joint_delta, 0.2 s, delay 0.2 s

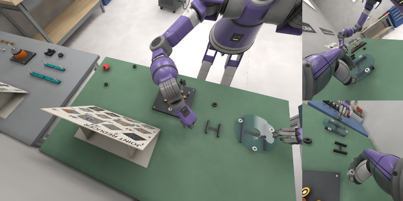R joints 83 37 -49 82 79 -71 -33, 586 -138 51, 0 -1 -100, 45 89 0, 10, tips 15 32 124, 23 59 125, 6 57 125, -10 40 60. L joints 97 56 -84 61 149 -79 -101, 520 260 56, 0 -42 -91, 0 91 -42, 27, tips 15 -26 124, 24 -68 126, 7 -67 125, -10 -40 66. Torso joints 419. Base. Camera 840 -165 696, -42 -24 -88, -36 93 -8

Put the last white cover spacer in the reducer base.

R447635531776471480728490t500515495i499492497m500494497r500500498 L500500500500500500500501t500500500i500501500r500500500 B500500500
